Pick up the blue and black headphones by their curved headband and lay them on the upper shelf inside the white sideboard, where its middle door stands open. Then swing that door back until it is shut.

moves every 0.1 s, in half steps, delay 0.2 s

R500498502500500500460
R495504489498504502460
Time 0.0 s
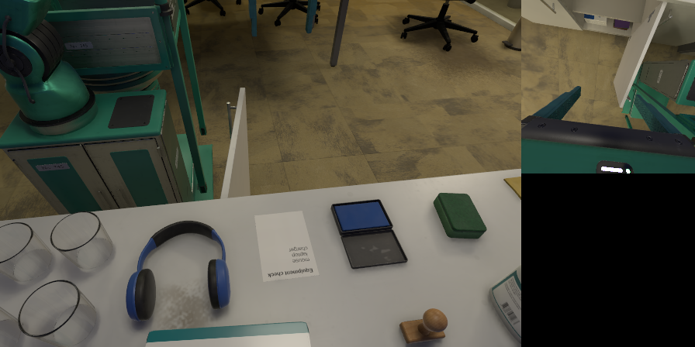C547 R514578448500600500401500487128e421472429

R485510466493512505460
R476516441487522509500
R470520425485528513460
R466524418482530514478
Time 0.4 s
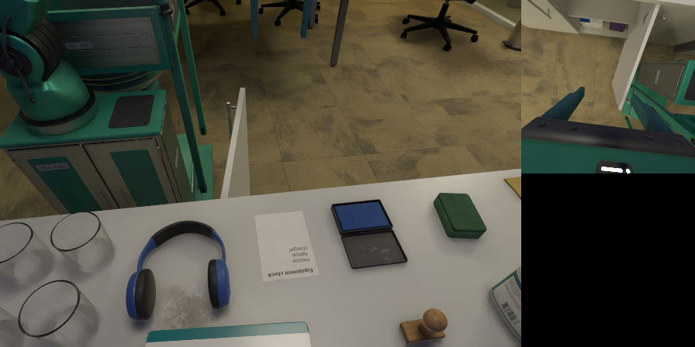C547 R512579441497600496400497496088e421472429

R465526412480532514500
R464522416480532514500
R465524412480532514500
R463524414482532514500
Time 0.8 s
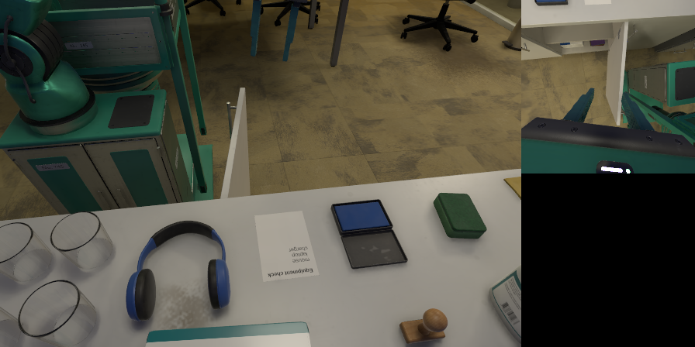C547 R505585422485598486403488520066e424473430

R462524416482532514500
R463522414480532514500
R464522418480530514500
R462522416480532514500
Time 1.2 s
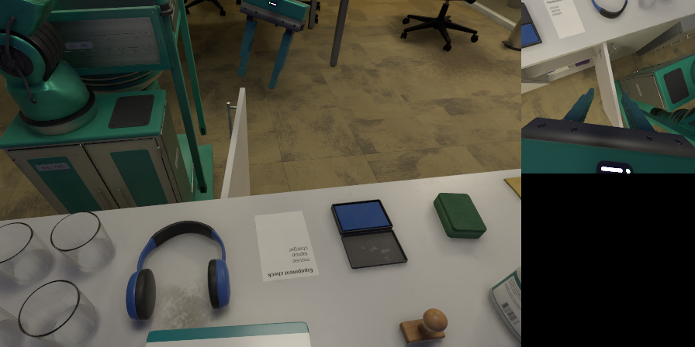C547 R497590404471593479412483544066e429477430

R462522416480532514500
R464522418482530514500
R464522420482530514500e557546490
R464522418480532514500
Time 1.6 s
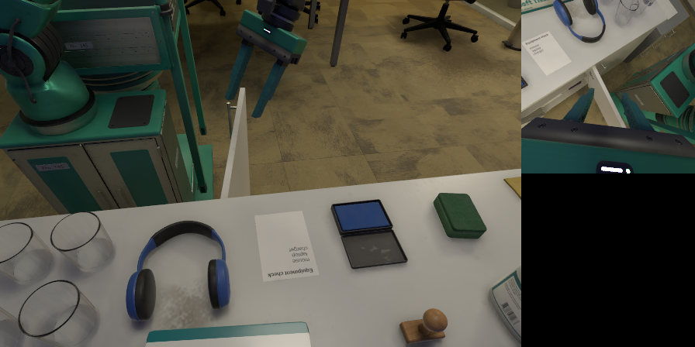C547 R489595385457587476427482565066e438483429

R466520420480532514500
R464522418482530514500
R464522420482530514500
R462522418480532514500
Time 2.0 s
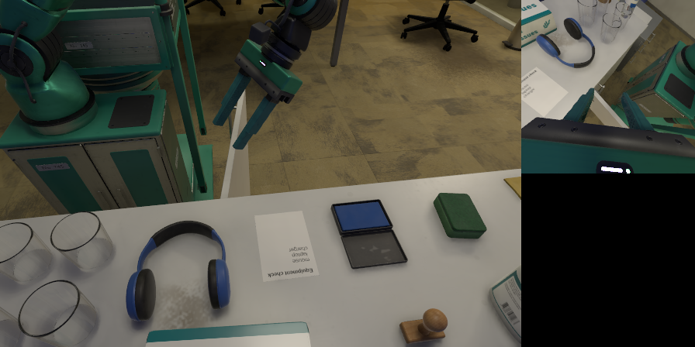C547 R482600368443579477446485583066e449493428

R464520422482532514500
R464520418482532514500
R466520422482530514500
R469520428483526512500
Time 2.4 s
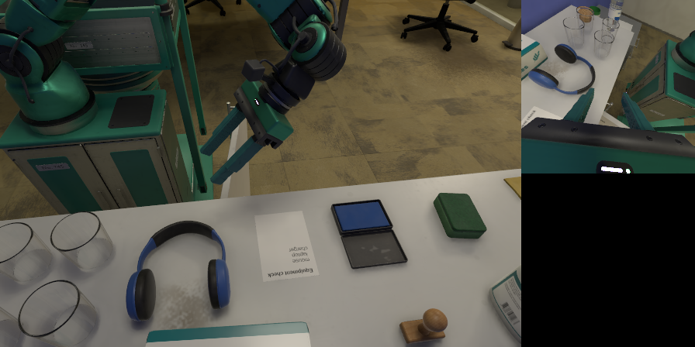C547 R475604350430570483469492595066e461507422

R475514445487520509500
R483508468491512505500
R491502487496506504500
R500498502
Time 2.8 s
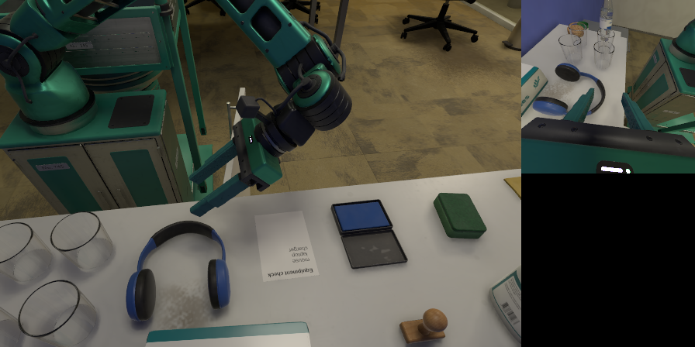C547 R469608337423563489485499599066e469520416

hold
hold
hold
hold
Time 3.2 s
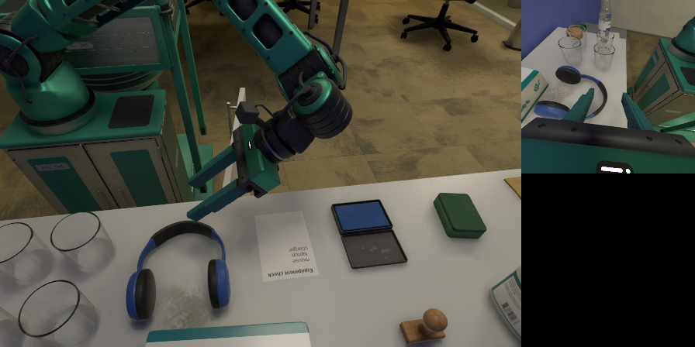C547 R469608337423563489485500599066e469521416

R500496504
hold
hold
hold
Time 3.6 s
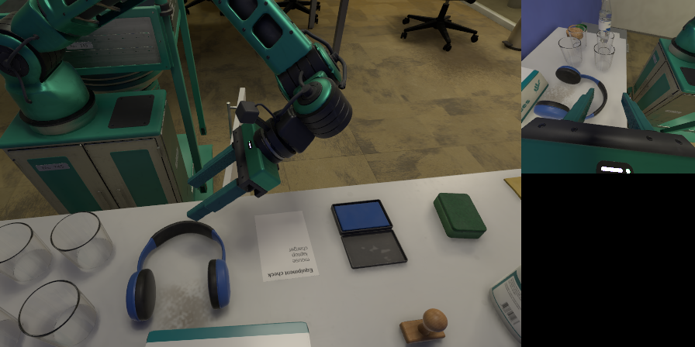C547 R469608337423563489485500599066e469520416

R490516501
R480538498
R470556495
R467566493
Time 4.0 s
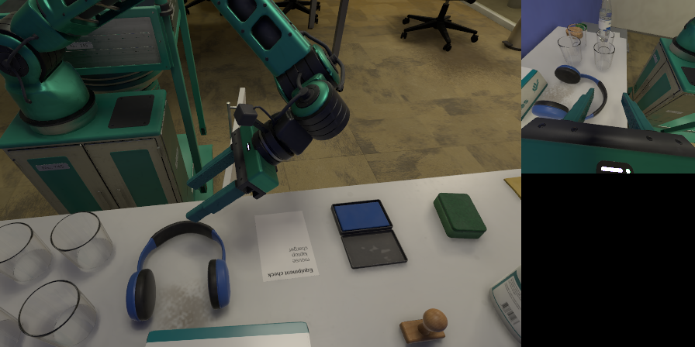C547 R468612337423563488485500599066e469520414

R470562495
R474556495
R480542498
R486528501
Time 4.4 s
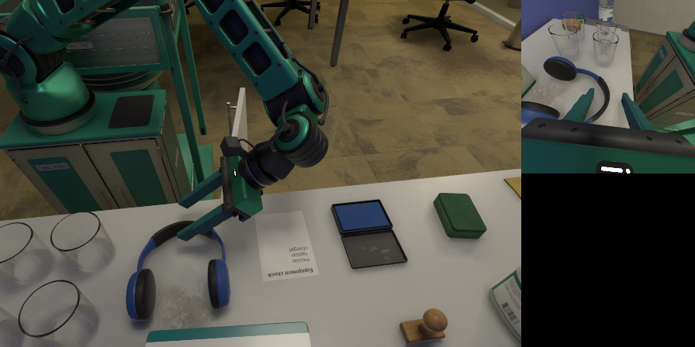C547 R461625335423562489485500599066e467520404

R494512503
hold
hold
R500498502500500500460
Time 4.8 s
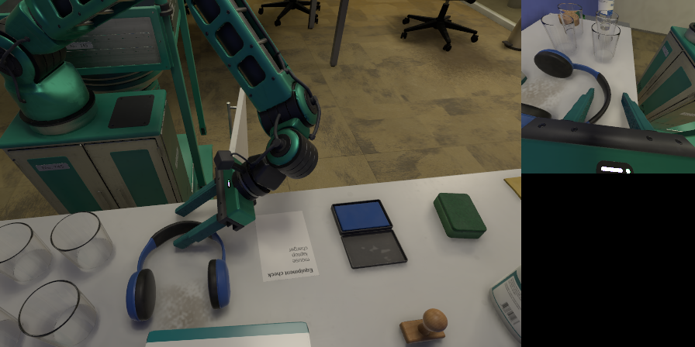C547 R459629335423563489485500599066e467520401

R500498502500500500460
R500498502500500500460
hold
R500498502498500500460
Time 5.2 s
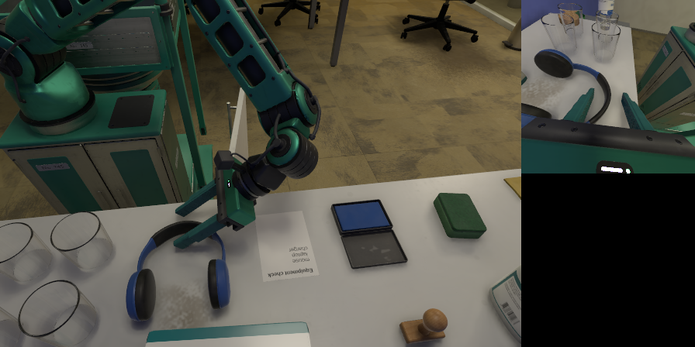C547 R459629335423563489485499599046e467520401

R500498502498500500474
hold
hold
hold
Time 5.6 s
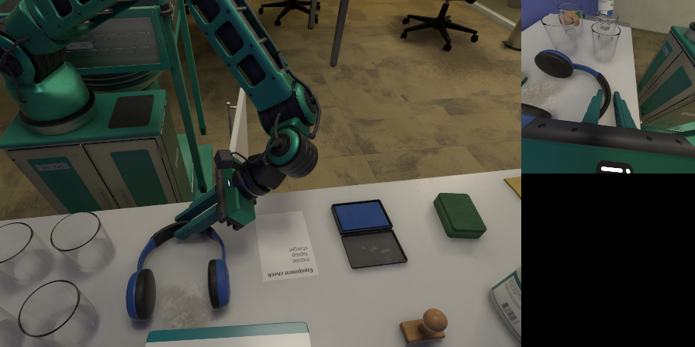C547 R459629335423563488485500599017e467520401

hold
hold
hold
R504478500498494500500
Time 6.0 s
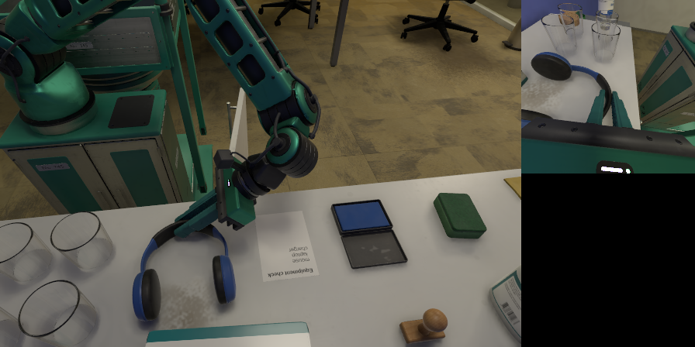C547 R460629335423563488485500599017e467520401

R508452499494490499500
R516430504488484497500
R523422508486478497500e492470563
R538434522488470497500
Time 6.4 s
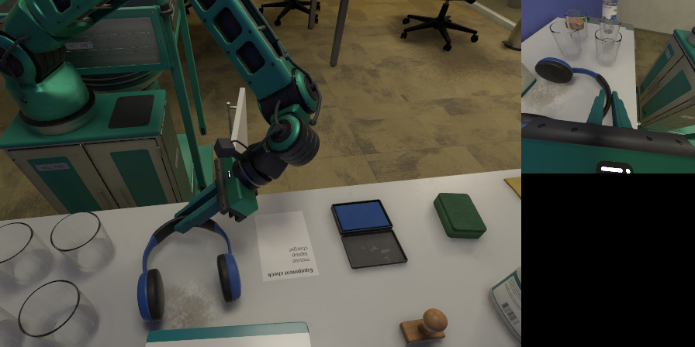C547 R461621335425563481478504598016e465514407

R548454539492464499500
R555480548496464500500
R561494556498462500500
R560500558498462498500
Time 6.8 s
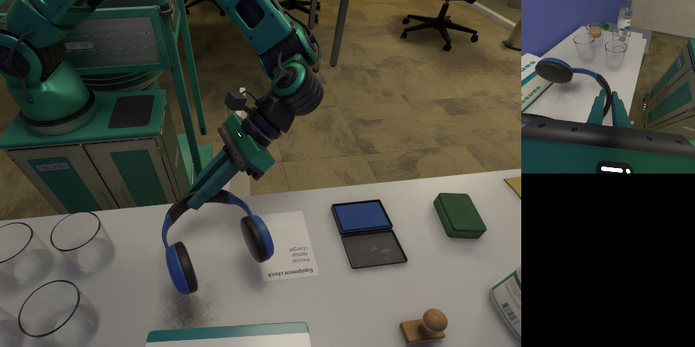C547 R471611342433563460455509589016e461507424

R560502558498464498500
R562502559500464498500
R564502563500462498500
R564502561500462496500
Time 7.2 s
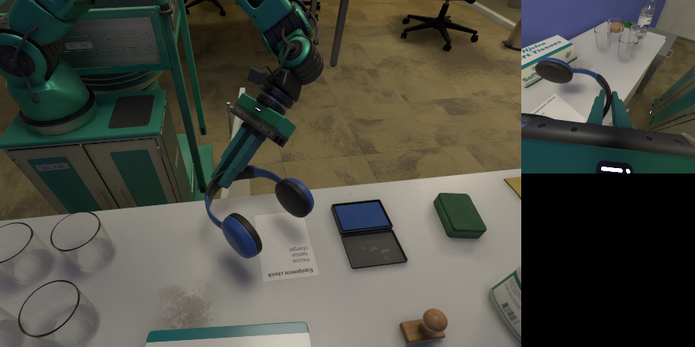C547 R482612352445564446435509576016e459505434

R566502561500462496500
R562502561500464498500
R564502565500462498500
R562502561500464498500
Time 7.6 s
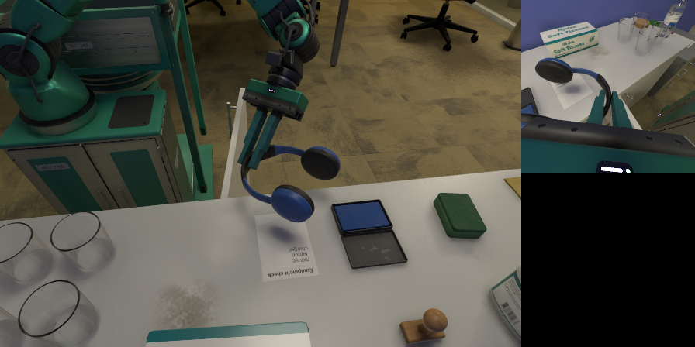C547 R497613367466565432415509552016e455503447

R564504561500464498500e493494505
R566510563500462498500e499496488
R562516559500462496500e503498488
R561534554500464496500e509510495
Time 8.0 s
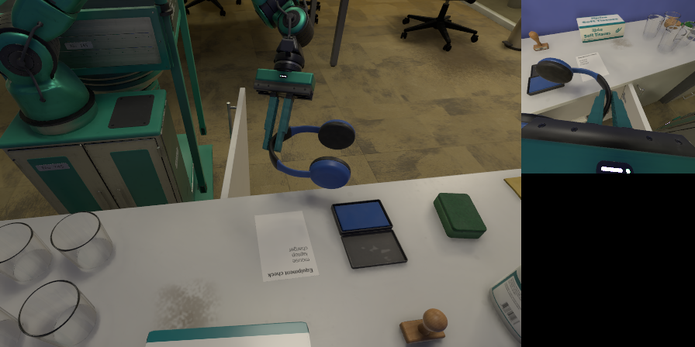C547 R511614380486566426404509526016e453502452

R557556550502464498500e519522494
R547580535500470498500
R530594519500478498500
R518608506500484498500
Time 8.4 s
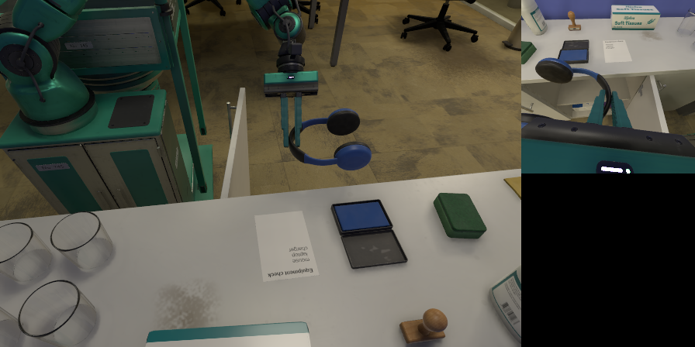C547 R522626390505566425400510502016e455507454

R509610493500490498500
R503608488502492498500
R503606488502494498500
R502604480500494498500
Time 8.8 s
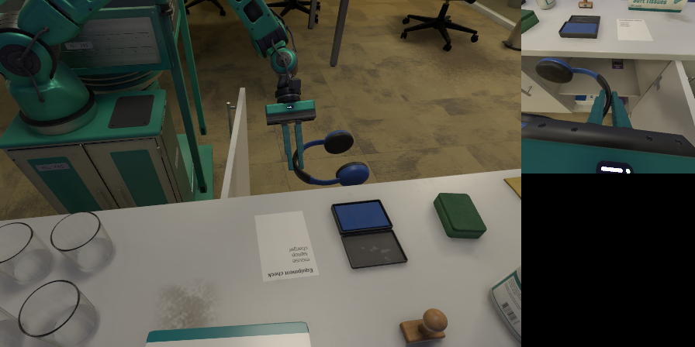C547 R525649389512566426401509493016e464521454

R505602474500494498500
R506600460500494498500e537580468
R507590448500494498500e534576461
R509580435e531570451
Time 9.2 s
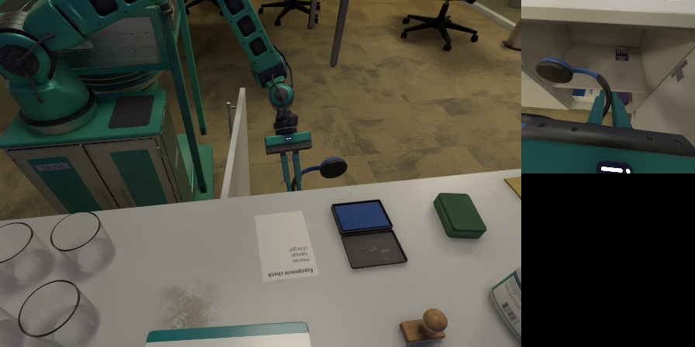C547 R526671383514566427401509489016e473538452

R510572425e528568441
R511560415500498496500e525560432
R512550407e521556428
R512544405e518554423
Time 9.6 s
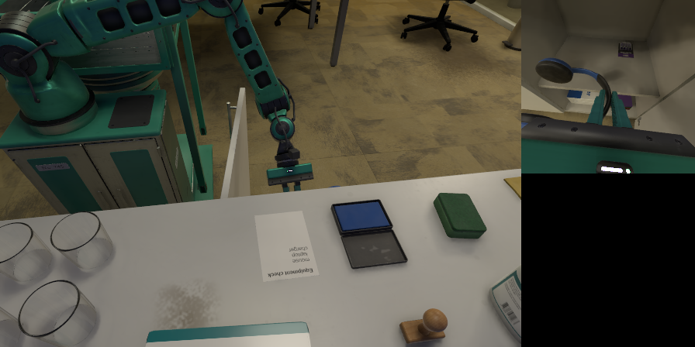C547 R528688368516567427401509487016e478552443

R512544403e514556423
R510544401e512560421
R512544403e508562422
R511540411e504560426
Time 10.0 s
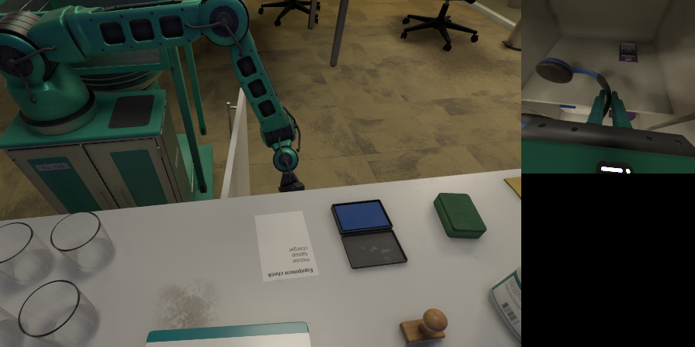C547 R531698347516567427401510487016e481563430

R510536425e501558434
R508536441e498558445
R506536456e497556455
R504528478e497544470
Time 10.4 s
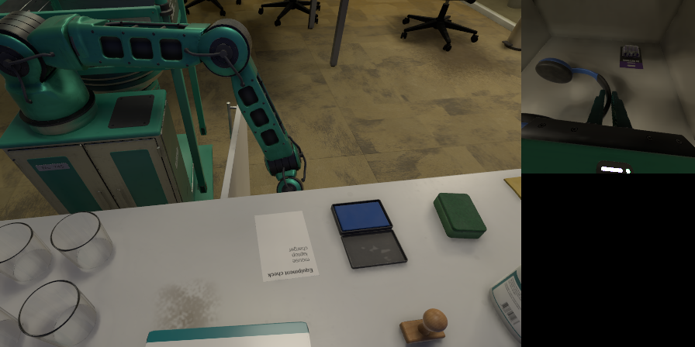C547 R533707330516567427401510487016e482574418

R501516492e496532479
R500506502e497520486
Re497514486
hold
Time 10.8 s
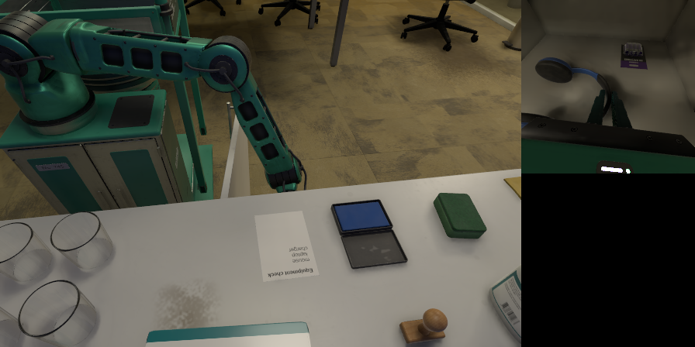C547 R534712327517566427402511486016e482580416

R500498502
R500500502502500500536
hold
hold
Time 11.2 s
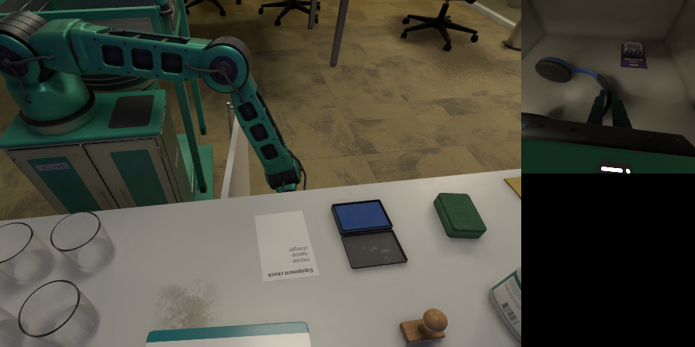C547 R534712327517566427401511487016e482579416

hold
hold
hold
hold
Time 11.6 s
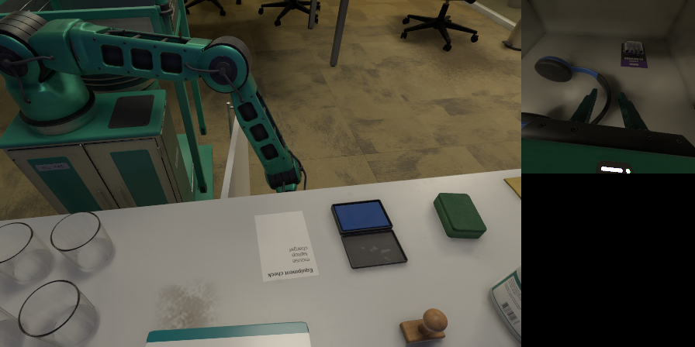C547 R534712327517567428401511487052e482579416

hold
R496482516
R493464533
R491448551
R486442561500500502500
R482440577502500502500e498440540
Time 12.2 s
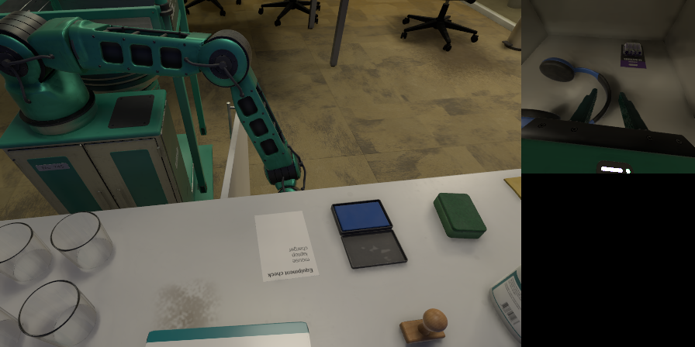C547 R533707331518567428402511486052e482572420

R479446584
R478450594504500502500
R478450598506500503500
R478448596506502503500
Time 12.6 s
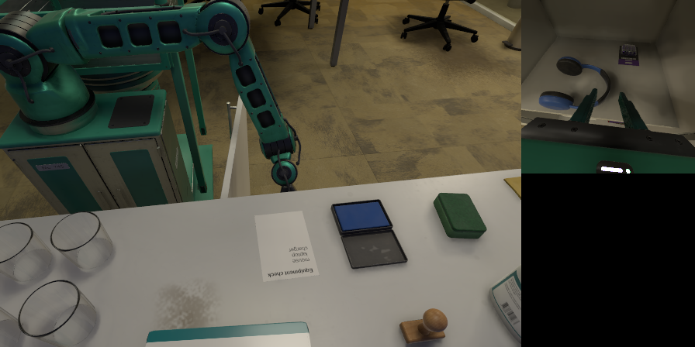C547 R529695347518568429402511486052e480557431

R479448592508502503500
R477440592512500503500e478424522
R475432586514500505500
R476428580516500506500
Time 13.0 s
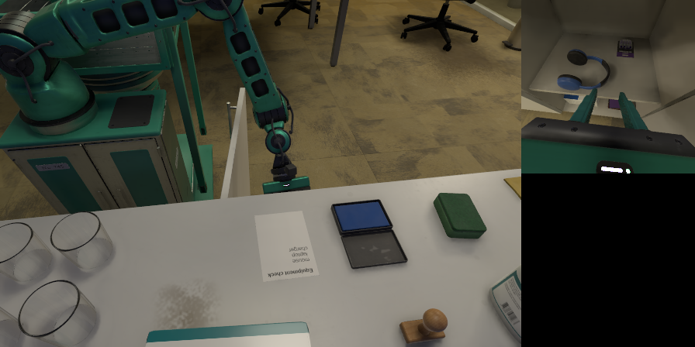C547 R524685368517572433401510486052e476540439

R474424574519500506500
R473418570521500506500
R473418566523500508500
R474414562525500509500
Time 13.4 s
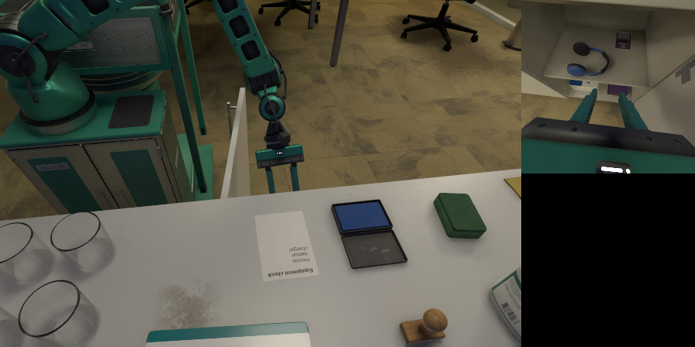C547 R518669384515581443401508486052e467518439

R474410562527500509500
R474412562527500509500
R472412559525500507500
R458416560527500507500e428424460
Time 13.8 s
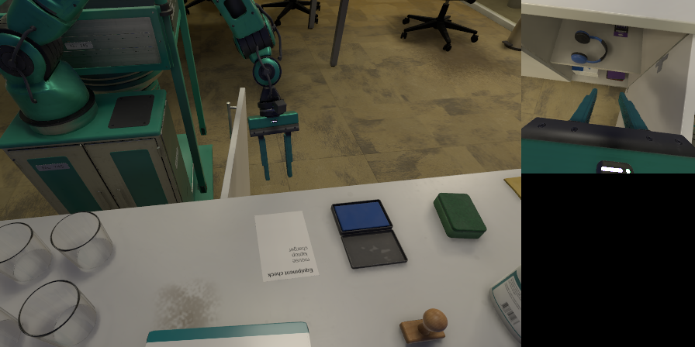C547 R512651397510590458401505487052e453497433

R442428556525500509500
R420446550523498508500
R407466541519498506500
R396484532516500506500
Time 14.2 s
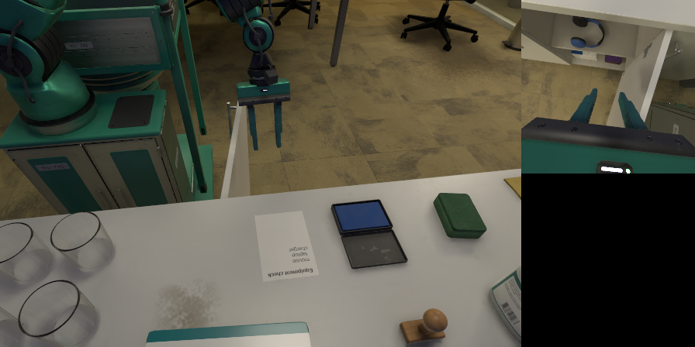C547 R504636408507596473401503487052e440485429

R393496527514500505500
R393502523512500505500
R395502521512500505500
R412502519510500503500
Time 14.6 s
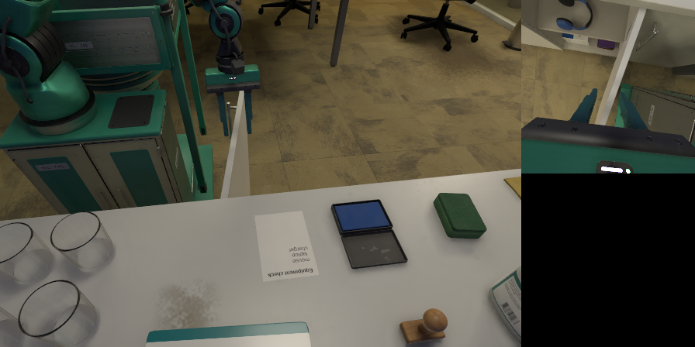C547 R480632415503599485401501486052e423473424

R434502515508500503500
R463500508
hold
hold
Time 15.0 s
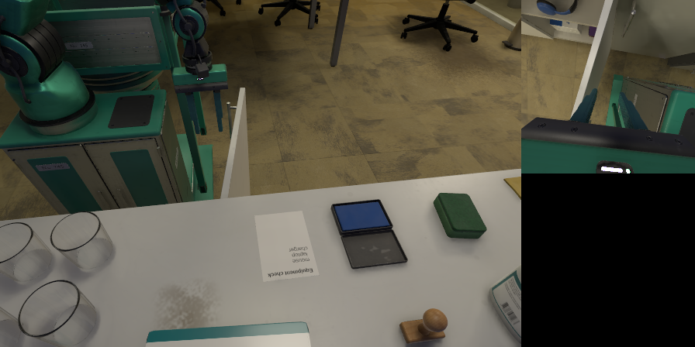C547 R463632418502600491401501486052e416469422

hold
hold
R502524502
R502552502
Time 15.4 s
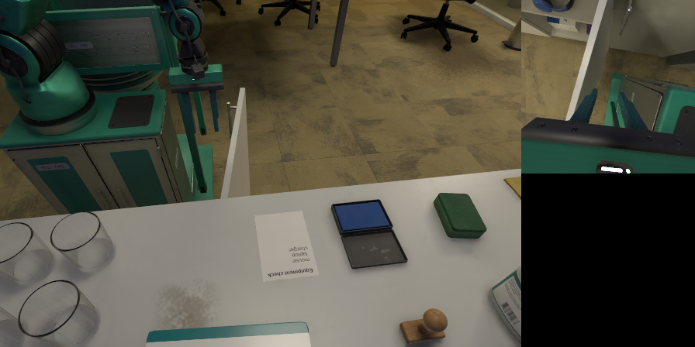C547 R462632418501600491401500486052e416469422

R506576503e587550493
R514580503
R532560503498500500500
R550528501494500499500
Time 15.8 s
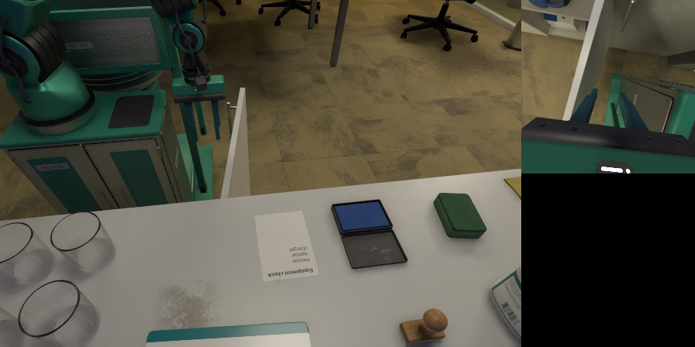C547 R463644418501600491401500486052e432478423

R568506503490500497500
R582500500488500497500
R597502498486500499500
R595500492484500500500
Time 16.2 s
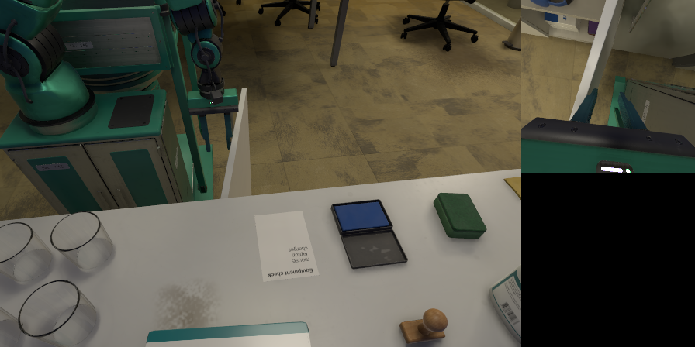C547 R472650418502599487401500486051e438482425

R592500483482498498500
R593498473482498498500
R590496467482500498500
R586496461482500496500e539542512
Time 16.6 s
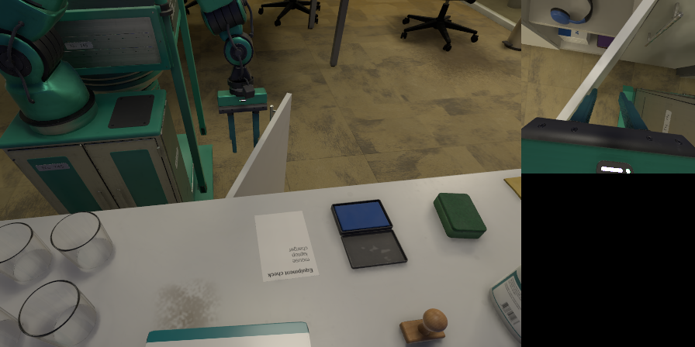C547 R495650415503597475401500486052e448491431

R583496454484498496500e537542510
R580496446482498496500
R570496443484500496500
R564496444484500496500
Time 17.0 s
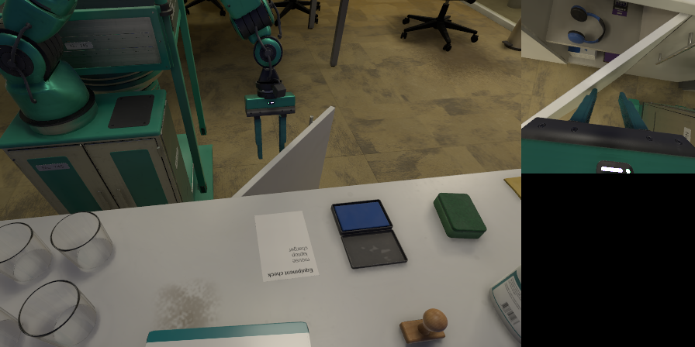C547 R511649408504594466401499486052e453498435

R552498443486500497500
R548498447486498497500
R540496444486500497500
R533498451488500497500
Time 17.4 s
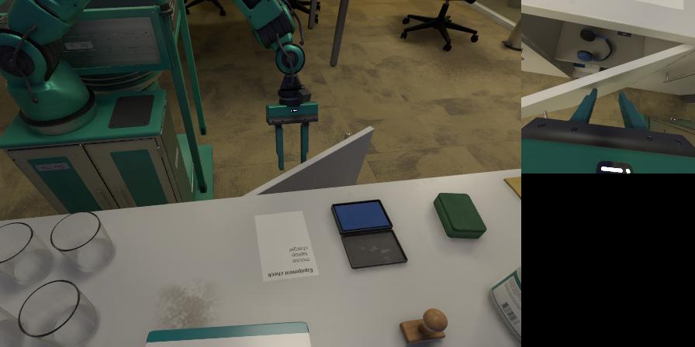C547 R524649396505590456401499486052e459506436

R527498452490500497500
R525498452490498499500
R521496456490498499500
R516498459492500497500
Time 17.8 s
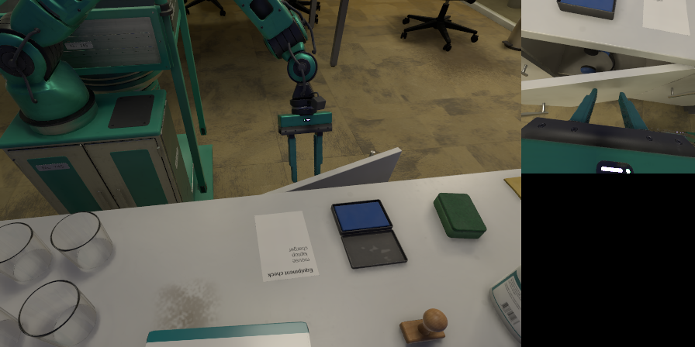C547 R533649383507585448401500486052e464513436

R516498463492500497500
R512498463492500499500
R509498467494500499500
R507498469494500499500
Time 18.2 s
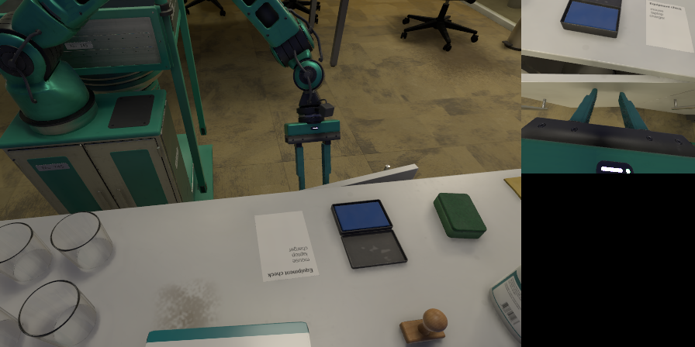C547 R537649374508582443401500486052e466516435

R507498475494500499500
R506498482
hold
hold
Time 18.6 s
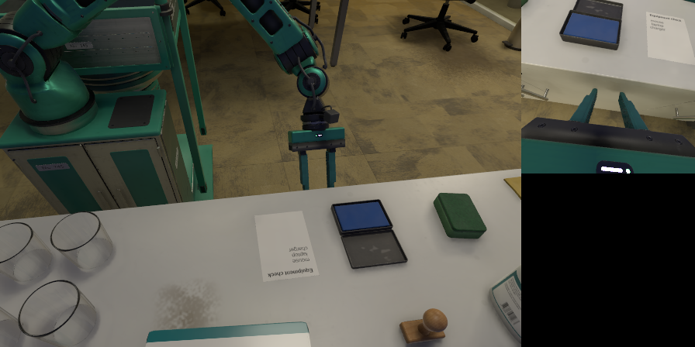C547 R538649368508580440401500486052e468519434

hold
hold
R498490518
R496482536
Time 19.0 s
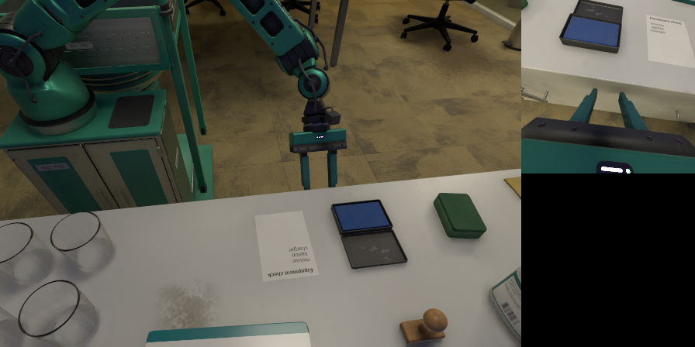C547 R538648367508580440401500486052e468519433

R495472554e490486521
R492468561
R491464569
R491466565
